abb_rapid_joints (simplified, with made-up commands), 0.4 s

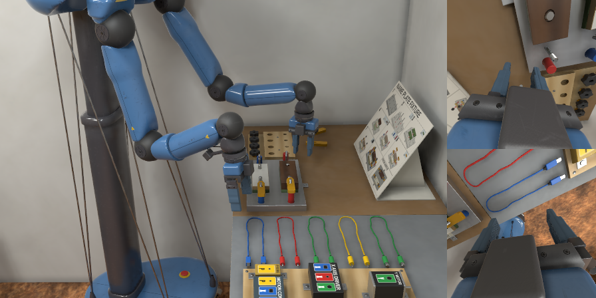R joints 16 8 112 0 -112 -14, 475 -330 139, 13 -4 -99, -4 -100 3, 94. L joints -9 26 76 1 -101 -91, 582 136 78, 0 -1 -100, -98 17 0, 42. Torso joints 773. Base. Camera 830 -1653 964, -26 86 -44, 96 28 -3
T_ROB_R: MoveAbsJ [16.1,7.9,112.1,-0.1,-112.0,-13.9], v10, fine, tool0;
T_ROB_R: g_MoveTo 94.0;
T_ROB_L: MoveAbsJ [-8.8,25.5,75.8,0.7,-101.4,-91.2], v10, fine, tool0;
T_ROB_L: g_MoveTo 41.9;
Set_torso [773.0];
Set_base [0.0,0.0,0.0];

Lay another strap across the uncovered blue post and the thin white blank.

T_ROB_R: MoveAbsJ [16.0,7.9,112.1,-0.1,-112.0,-13.8], v10, fine, tool0;
T_ROB_L: MoveAbsJ [2.7,24.7,75.2,0.5,-99.9,-113.0], v300, fine, tool0;
Set_base [0.1,-0.1,0.0];
